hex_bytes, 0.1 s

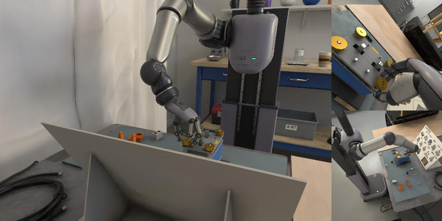R 57 275 595, 0 100 1, 86 1 -50, 27, tips 12 20 104, 20 60 105, 5 59 105, -8 34 55. Base. Camera 1146, 0 31 95, 100 0 0

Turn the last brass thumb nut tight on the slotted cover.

800800800800800800C94800800800800800800800800800800800800800800800
